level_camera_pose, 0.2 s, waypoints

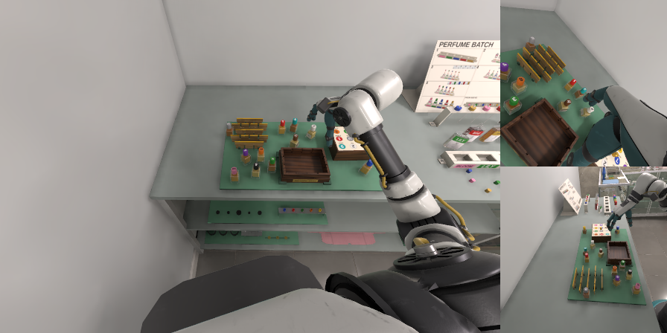R 216 448 475, 0 100 0, -28 0 96, 96, tips 15 -12 123, 23 106 124, 6 106 125, -10 40 66, -22 39 60. Base. Camera 656, 0 80 60, 100 0 0
R554612369500600500472500596096t500500500i500500500m500500500r500500500l500500500 B500500500

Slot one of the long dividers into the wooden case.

R552614370500600500474500597082t500511501i500485501m500488500l500501501
